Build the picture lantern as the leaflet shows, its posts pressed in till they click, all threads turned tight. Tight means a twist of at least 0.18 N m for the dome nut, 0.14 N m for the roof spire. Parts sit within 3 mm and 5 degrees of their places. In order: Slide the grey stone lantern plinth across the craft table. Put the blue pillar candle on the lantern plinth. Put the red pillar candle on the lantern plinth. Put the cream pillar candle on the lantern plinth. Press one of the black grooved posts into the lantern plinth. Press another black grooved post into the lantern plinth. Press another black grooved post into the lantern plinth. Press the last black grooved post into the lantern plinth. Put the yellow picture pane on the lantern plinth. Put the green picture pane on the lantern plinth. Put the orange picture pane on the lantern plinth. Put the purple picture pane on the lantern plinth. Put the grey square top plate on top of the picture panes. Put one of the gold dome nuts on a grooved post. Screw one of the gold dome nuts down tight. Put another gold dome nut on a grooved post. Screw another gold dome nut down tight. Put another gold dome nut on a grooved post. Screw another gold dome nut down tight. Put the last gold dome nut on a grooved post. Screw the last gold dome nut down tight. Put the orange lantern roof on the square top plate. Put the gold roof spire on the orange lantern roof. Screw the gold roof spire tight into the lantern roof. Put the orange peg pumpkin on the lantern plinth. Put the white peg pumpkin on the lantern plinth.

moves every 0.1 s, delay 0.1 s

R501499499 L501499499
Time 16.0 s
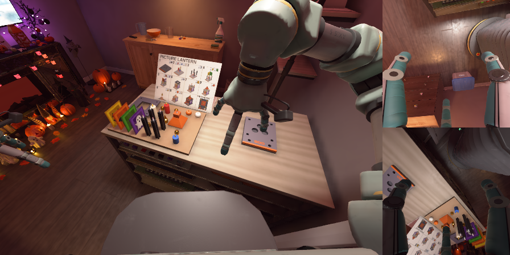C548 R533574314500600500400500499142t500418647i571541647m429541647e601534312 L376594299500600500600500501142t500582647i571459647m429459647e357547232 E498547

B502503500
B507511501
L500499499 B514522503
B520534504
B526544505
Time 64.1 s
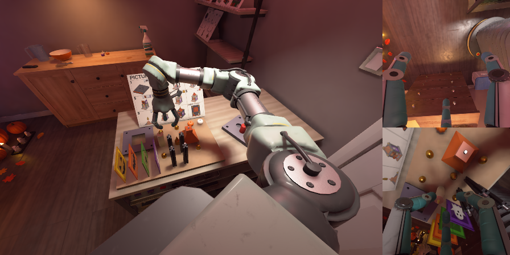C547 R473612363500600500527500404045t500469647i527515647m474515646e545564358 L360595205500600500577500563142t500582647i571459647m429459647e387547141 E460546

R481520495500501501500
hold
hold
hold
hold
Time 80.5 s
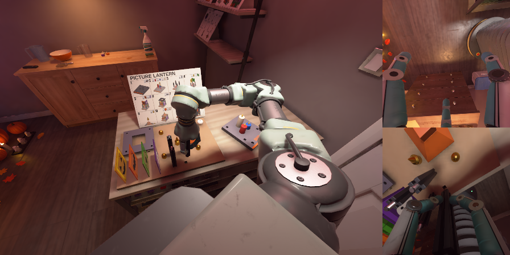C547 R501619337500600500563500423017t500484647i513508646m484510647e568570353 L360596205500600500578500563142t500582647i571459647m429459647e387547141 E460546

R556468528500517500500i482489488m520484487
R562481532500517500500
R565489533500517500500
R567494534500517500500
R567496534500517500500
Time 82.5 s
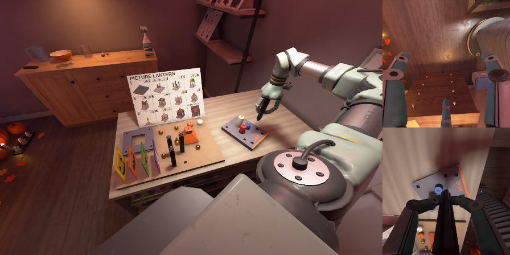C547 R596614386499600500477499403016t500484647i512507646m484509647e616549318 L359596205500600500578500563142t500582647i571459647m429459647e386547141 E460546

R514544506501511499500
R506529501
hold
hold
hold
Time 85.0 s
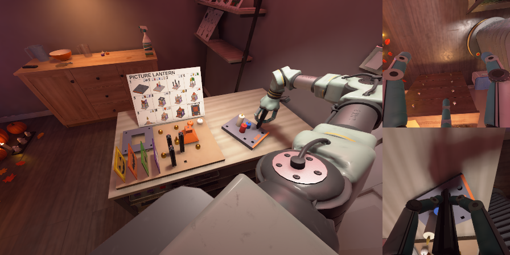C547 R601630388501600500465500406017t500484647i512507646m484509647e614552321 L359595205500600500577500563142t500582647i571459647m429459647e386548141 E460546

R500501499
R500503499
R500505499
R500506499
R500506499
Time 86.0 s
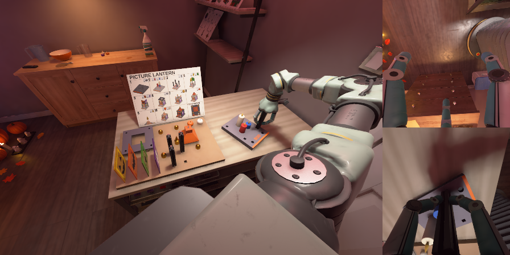C547 R601634388501600500465501406016t500484647i512507646m484509647e614553322 L359595205500600500577500563142t500582647i571459647m429459647e386548142 E460546

hold
Rt499519490
Rt499519490
Rt499519490
R501499499t499519490
R501501499t499519490
R501503499t499519490
R500506499t499519490i488490492
R500508499t499519490
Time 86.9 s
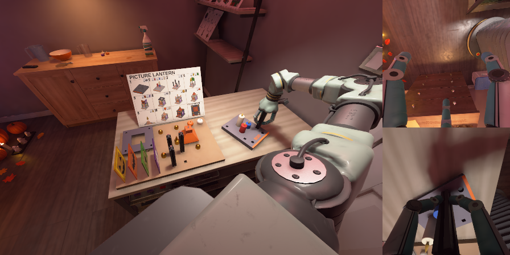C547 R601634388501600500465500406016t500484647i512507646m484509647e614553322 L359595205500600500577500563142t500582647i571459647m429459647e386548141 E460546

R500510499t499519490
R501512499t499519490
R501514499t499519490m518482487
R501516499t500518491i481489488m522488487
R501501501500500500500
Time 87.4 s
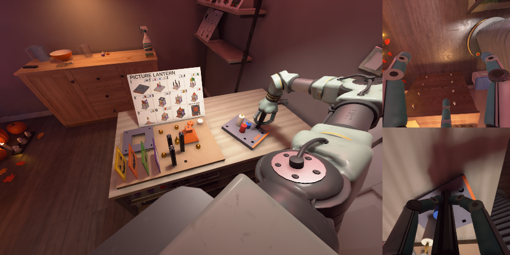C546 R602634389501600501465501406016t500484647i512507646m484509647e614553323 L360595206501600500577500563142t500582647i571459647m429459647e386548142 E460546

R501500500499500500500
hold
hold
hold
hold
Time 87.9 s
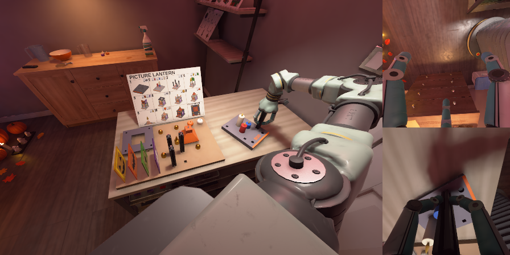C547 R601634388501600500465500407016t500484647i512508646m485510647e614553322 L359595205500600500578500563142t500582647i571459647m429459647e386548141 E460546

R500499499
hold
hold
hold
hold
hold
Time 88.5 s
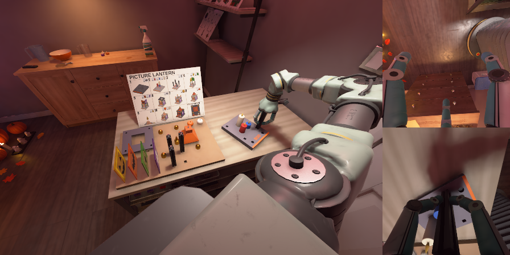C547 R601634388501600500465500406017t500484647i512508646m485510647e614553322 L359595205500600500577500563142t500582647i571459647m429459647e386548141 E460546

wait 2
Rt500517492i482489488m520486488
R500500499t500508496i491494495m510493495
R500501498500499500500t500499500i500500501m501500500
Rt500498500i501501500m499501500
R500499498t500498500i502502500m498502500
R500489499499500500500t500497499i503502499m497502499
R500475499t500492499i509505499m493504499
R501455499t500492499i508504500m495502500
R500439499t500495500m496501500
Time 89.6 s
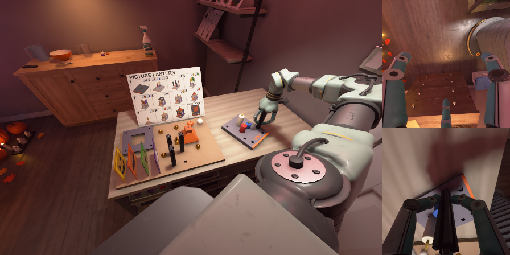C547 R601632388501600499465500406026t500478647i516510646m481513647e614552322 L359595205500600500577500563142t500582647i571459647m429459647e386548141 E460546

R498430497
R492430494500501500500t500501500m499499500
R477441487500503500500
R460456479500505500500
R446473472500506500500e502499497
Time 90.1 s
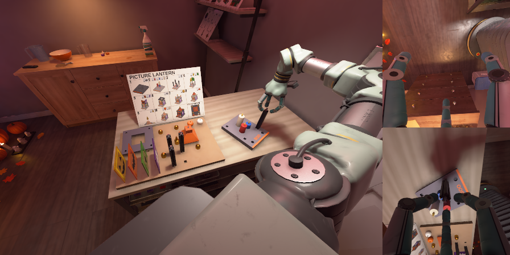C547 R599608387501600500464500407036t500474647i522513647m477513647e616548319 L359595205500600500577500563142t500582647i571459647m429459647e386548141 E460546

R438486468500507500500e500505501
R435494466500507501500e497507505
R434498466500507501500
R434500466500506501500
R435500466500506501500
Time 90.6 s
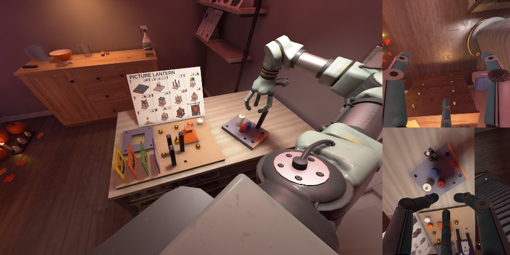C547 R576601376501600500456501410036t500474646i522513647m477513647e616548319 L359595205500600500578500563142t500582647i571459647m429459647e386548141 E460546

R435500466499507501500
R435500466499507501500
R434500466499507500500
R434500466500507500500
R434500466500507500500
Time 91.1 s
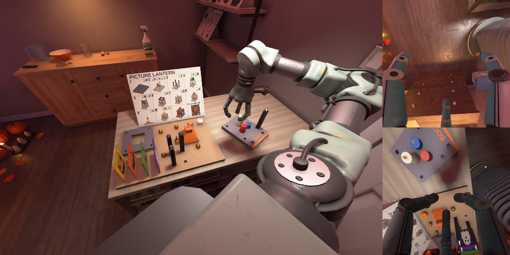C547 R550602364501600500448500414036t500474646i522513647m477513647e610552327 L359595205500600500577500563142t500582647i571459647m429459647e386548141 E460546

R435500466500507501500e455517539
R435500466500506501500e449516539
R435500465500506501500
R434500466500506501500
R434501465500507501500
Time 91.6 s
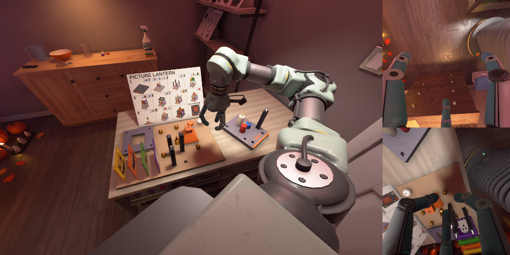C547 R525603351500600500441501419036t500474646i522513647m477513647e592559343 L360595205500600500577500563142t500582647i571459647m429459647e386547141 E460546

R434501466500507501500
R435501466500507500500
R435502466499507500500e419509521
R438504467500506501500e423505515
R449509473500505501500
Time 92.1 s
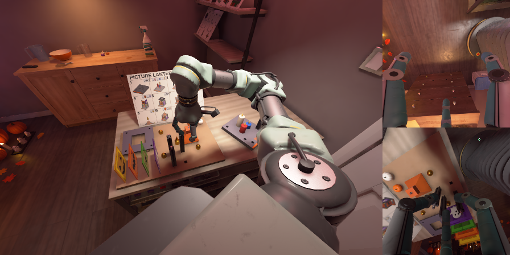C547 R499604339501600500434501425036t500474646i522513647m477513647e563565355 L360595205500600500577500563142t500582647i571459647m429459647e386547141 E460546

R463513480500504501500
R480512488
R491507494
hold
hold
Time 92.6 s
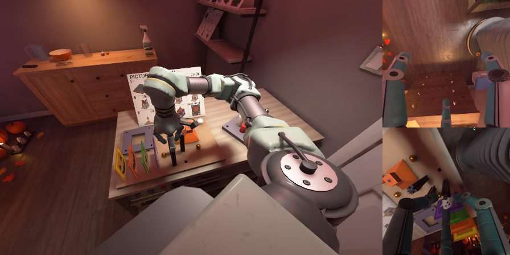C547 R484607331500600500430500429036t500474646i522513647m477513647e546568358 L360595205501600500577500563142t500582647i571459647m429459647e387547141 E460546

hold
hold
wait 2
R503500501
hold
hold
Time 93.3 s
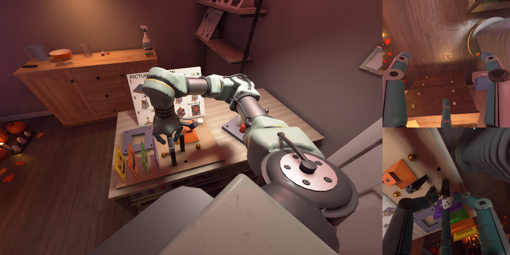C547 R484607331500600500430500429036t500474646i522513647m477513647e546568358 L360595205500600500577500563142t500582647i571459647m429459647e387547141 E460546

hold
hold
R501513500
R501529500
R502546500
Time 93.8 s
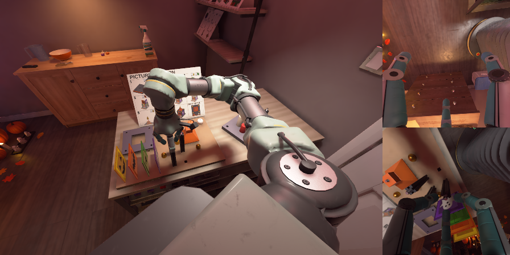C547 R484609332500600500430500429036t500474646i522513647m477513647e546568358 L360595205500600500577500563142t500582647i571459647m429459647e387547141 E460546

R502555500
R502557500
R502554500t500504500i497498500m504498500
R502544500t500505500i496497500
R502532500m504498500
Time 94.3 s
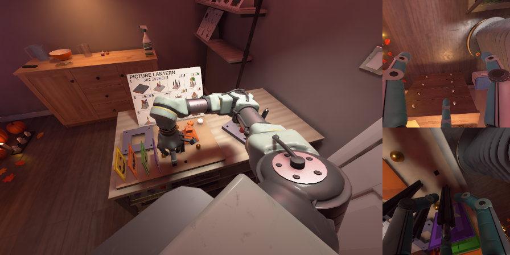C547 R484630332500600500430500429033t500476646i521512647m479512647e549580355 L360595205500600500578500563142t500582647i571459647m429459647e387547141 E460546

R501518500t500505500i496497500m504497500
Rt500505500i496498500m504497500
R501503499t500505500i495498500m504497500
Rt500499500i495498500m505498500
Ri495497500m500500499
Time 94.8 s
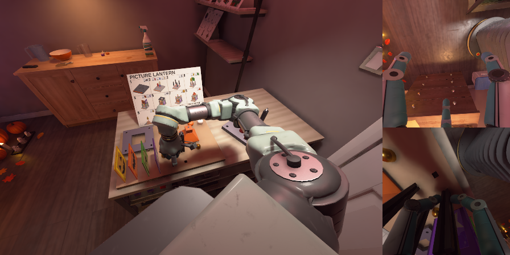C547 R484635332500600500430500429021t500481647i515509647m483509647e550585353 L360595205500600500577500563142t500582647i571459647m429459647e386547141 E460546

Rt500505498i496497498m506497497
Rt500513495i489494493m512492493
Rt500518492i482490488m520488489
Rt500518492i481489488m520487488
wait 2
R501490500m518486488
R501476500
R501455500500498500500
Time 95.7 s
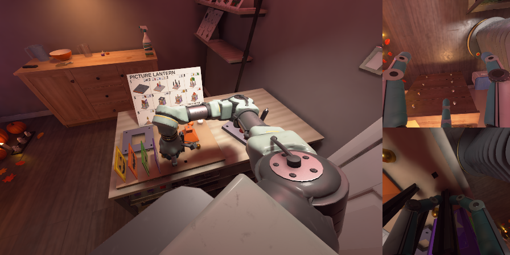C547 R484635332500600500430500429017t500483647i513507646m486509646e551585353 L360595205500600500577500563142t500582647i571459647m429459647e386547141 E460546

R501438500500497500500
R502429500500495500500
R504426501500495500500
R511428507500494500500
R521433515500495500500m517485488
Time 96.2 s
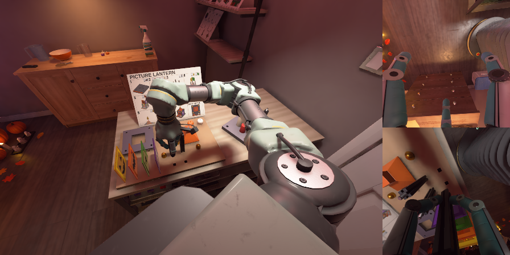C547 R484612332500600500433500426017t500483647i513507646m486509646e548572357 L360595205500600500577500563142t500582647i571459647m429459647e387547141 E460546

R533447527500495500500
R545463536500495500500
R552482542500494500500
R556496545500494500500
R557505546500494500500
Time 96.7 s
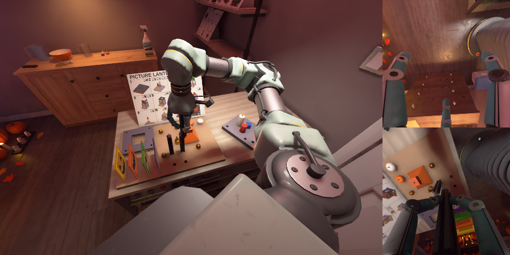C547 R498595343500600500439500421017t500483647i513507646m485509646e562557356 L360595205500600500577500563142t500582647i571459647m429459647e387547141 E460546

R557509546500495500500
R557511547500495500500
R558512547501495499500
R558512547501495499500t500517491m517484488
R558511546501495499500
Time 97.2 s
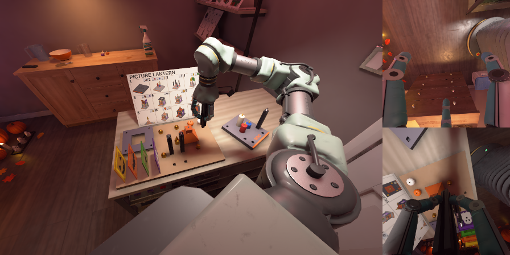C547 R520599361500600500445500417017t500483647i513507646m485509646e585556347 L360595205500600500577500563142t500582647i571459647m429459647e386547141 E460546

R557511546501495500500
R557511546500495500500
R557511546500494500500
R557511546501494500500
R557511546501494500500
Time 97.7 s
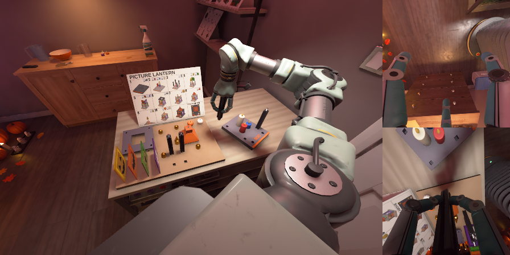C547 R542604379500600499451499413017t500483647i512507646m485508646e597555339 L360594205500600500577500563142t500582647i571459647m429459647e386547141 E460546

R557511546501495500500
R557511546501495499500
R557512546501495499500
R556516545501494499500
R554520544501494500500
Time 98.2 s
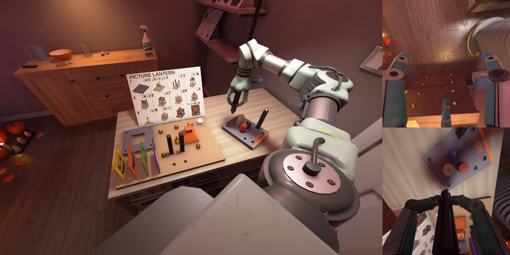C547 R564609397500600500457499410017t500483647i512507646m485508646e600556337 L360594205500600500577500563142t500582647i571459647m429459647e386547141 E460546

R549530540501495500500
R542539534501495500500
R529543523501496499500
R517539513501496499500
R507527506i484489489m517483488
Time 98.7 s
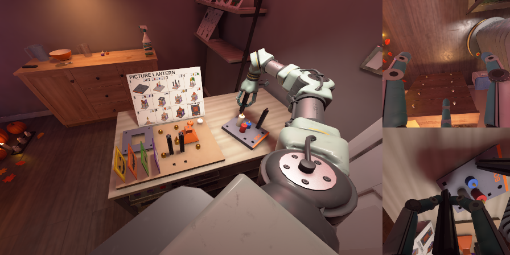C547 R581622411500600499463499407017t500483647i512507646m485508646e594559341 L360594205500600500577500563142t500582647i571459647m429459647e386547141 E460546

R502513501501499500500
hold
hold
hold
R500499499
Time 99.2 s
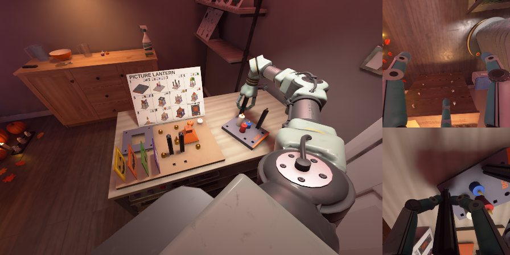C547 R582627412500600500465500406017t500482647i512507646m484508647e593562342 L360594205500600500577500563142t500582647i571459647m429459647e386547141 E460546

hold
R500502499500499500500
R500507499499498499500
R500510499499497499500i485489490
hold
hold
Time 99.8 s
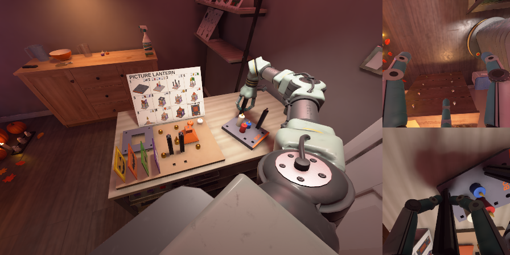C547 R582630412500600499467499406017t500482647i512507646m484508647e592562343 L360594205500600500577500563142t500582647i571459647m429459647e386547141 E460546

hold
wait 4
R499498498
hold
hold
Rt499517491i486489490m518484487
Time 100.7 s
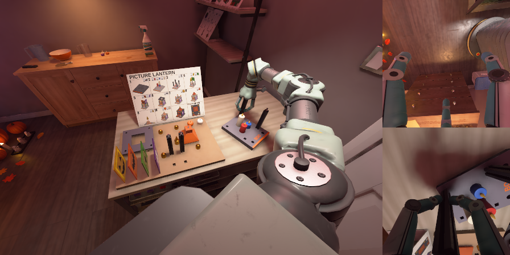C547 R582631412501600499467499405017t500482647i512507646m484508647e591563343 L360594205500600500577500563142t500582647i571459647m429459647e386547141 E460546

hold
hold
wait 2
R500500499
R500503499
R500505498
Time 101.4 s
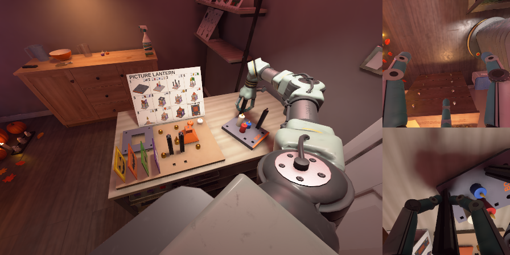C547 R582631412501600499467499405017t500482647i512507646m484508646e592563343 L360594205500600500577500563142t500582647i571459647m429459647e386547141 E460546

R500506498t499518491i487490491
R501506499
R501506499
R500506499
R500505499
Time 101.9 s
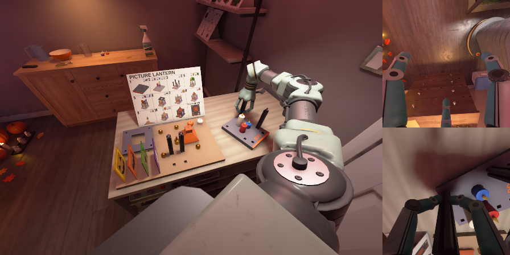C547 R582634412501600499467499405017t500482647i512507646m484508646e591564343 L360594205500600500577500563142t500582647i571459647m429459647e386547141 E460546

hold
R500499499
hold
hold
R501499499
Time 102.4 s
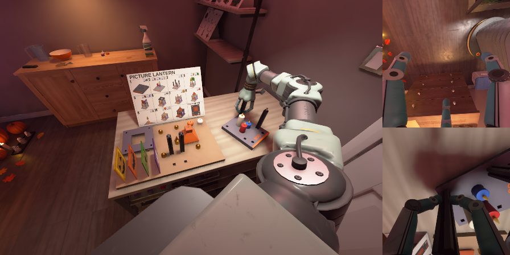C547 R582634412501600499467500405017t500482647i513507646m485508646e591564343 L360595205500600500577500563142t500582647i571459647m429459647e386547141 E460546

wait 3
R500502499
R500504499
R500506499
R500509499t499518491i488490492m517483487
R501511499
R501513499
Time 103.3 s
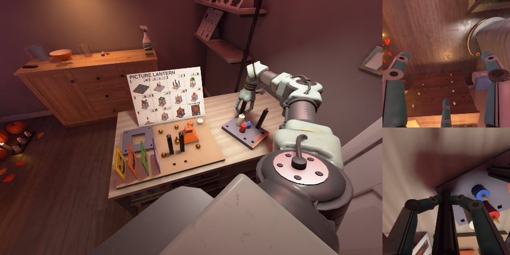C547 R582634412500600500467500406017t500482647i513507646m485508646e591564344 L360595205500600500577500563142t500582647i571459647m429459647e386547142 E460546

R501515499t500517491i482490488m520489488
R501517499
R501501501500500500500
R501500500
hold
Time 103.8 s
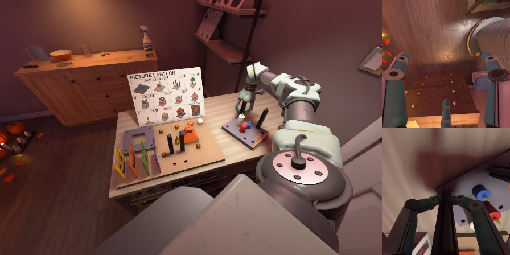C546 R582634413500600500467500406016t500482646i512507646m485509646e591565345 L360595206501600500577499563142t500582647i571459647m429459647e386548143 E460546

hold
R501501499500499500500
hold
R500499499500500500500
hold
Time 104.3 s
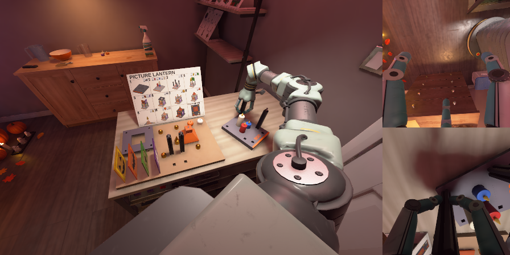C547 R582634412500600500467500406016t500483646i512507646m486509646e591564343 L360595205500600500577500563142t500582647i571459647m429459647e386547141 E460546

hold
hold
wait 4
Rt500515493i483490489
R500500499500499500500t500508497i491495495m509494495
R500501498t500499500i501500500m500500501
